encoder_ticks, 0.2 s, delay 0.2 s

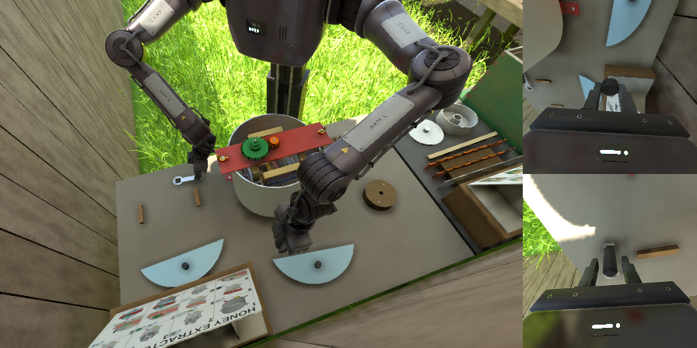R joints 70 28 -126 92 -56 -36 33, 391 -212 44, 19 -28 -94, 83 56 0, 41. L joints 93 40 -110 77 -58 10 78, 606 218 264, 16 -20 -97, 77 63 0, 31. Torso joints 813. Base. Camera 818 258 945, -49 -21 -85, -37 93 -1
2844,2366,616,3094,1407,1635,2425,41,3110,2505,795,2919,1386,2159,2939,31,813,0,0,2048

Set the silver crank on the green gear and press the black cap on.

2819,2365,625,3068,1426,1628,2400,41,3109,2505,795,2919,1386,2159,2938,0,814,0,0,2048
